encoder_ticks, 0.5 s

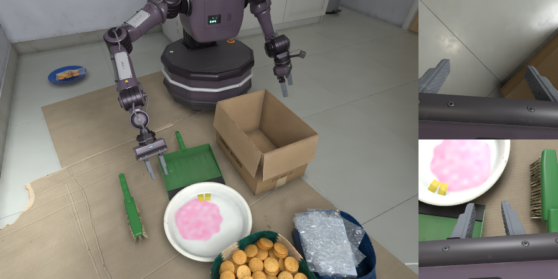R joints 54 63 -71 63 -36 0 -102, 630 -490 147, 57 5 -82, 10 -100 0, 38. L joints 10 25 -29 122 17 -110 56, 464 199 235, 31 22 -93, 66 -75 4, 110. Torso joints 49. Camera 1271 -589 888, -67 31 -68, 43 90 0
2664,2766,1243,2766,1635,2043,888,38,2165,2327,1717,3433,2239,795,2684,110,49

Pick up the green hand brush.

2622,2808,1251,2635,1692,2176,851,55,2165,2327,1718,3433,2239,795,2684,110,49
